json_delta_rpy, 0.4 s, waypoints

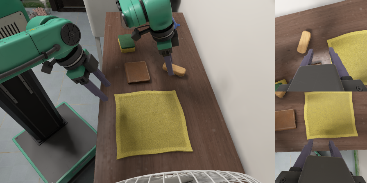R 354 168 118, 33 30 -90, 63 -78 -3, 44. L 438 398 113, 24 22 -94, 62 -78 -3, 44. Camera 634 -28 566, -37 47 -80, 75 66 4

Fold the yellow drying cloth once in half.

{"right": {"position": {"x": -13.6, "y": 48.4, "z": -63.5}, "rotation": {"roll": 2.4, "pitch": -5.5, "yaw": 8.6}, "grip": 0.51}, "left": {"position": {"x": 39.2, "y": -7.9, "z": -58.7}, "rotation": {"roll": 1.9, "pitch": -4.6, "yaw": 8.7}, "grip": 0.51}}
